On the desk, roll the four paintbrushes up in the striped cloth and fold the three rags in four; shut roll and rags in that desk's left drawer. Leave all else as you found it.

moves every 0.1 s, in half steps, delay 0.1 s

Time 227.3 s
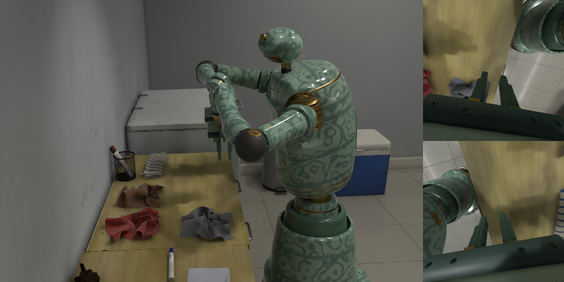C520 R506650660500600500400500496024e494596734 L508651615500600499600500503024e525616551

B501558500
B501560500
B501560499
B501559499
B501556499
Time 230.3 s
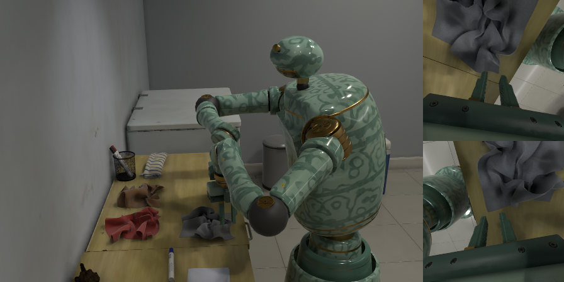C520 R509677588500600500401500488024e494615659 L507677551501600499597500523024e529634483

R503536493 L498538504501492502500
R502522496 L499522503
R502508499
hold
hold
R500504500 L500504500
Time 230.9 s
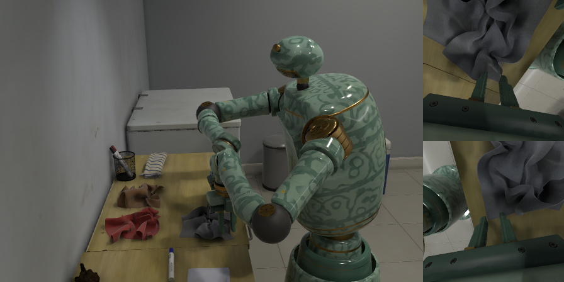C520 R510683587500600500401500486024e495622658 L507684552500600500596500527024e531640484

R500510500 L500510500
R500512500 L500512500
R500512500 L500512500
R500512500 L500512500
R500510500 L500512500
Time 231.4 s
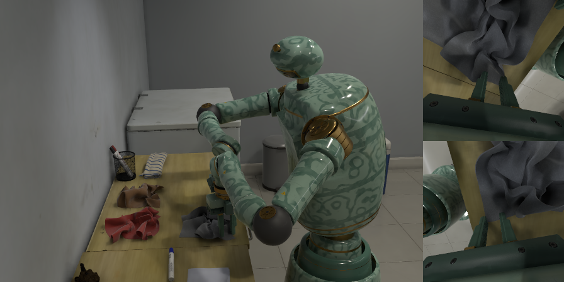C520 R509686587500600500401500486024e495624658 L506686552500600500596500527024e532641484

R498506501
hold
R500500500
hold
hold
L501502502
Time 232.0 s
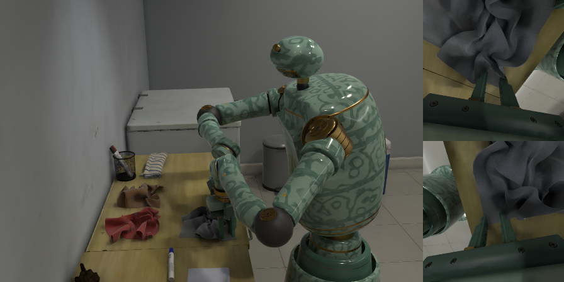C520 R509687587500600500401500486024e496625658 L506688552500600500596500527024e533642485

R500502500
R500506500 L502504499
R503506501500498500500 L502504499
R503504501 L502504499
R501506502500500500500
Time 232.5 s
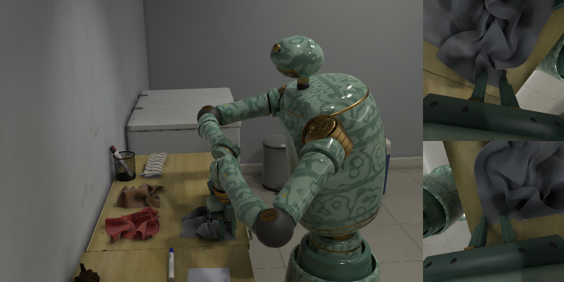C520 R509688587500600500401500485024e496626658 L506689552500600500596500527024e533643485

hold
R501504502500500500495 L500504500500500500495
hold
hold
hold
hold
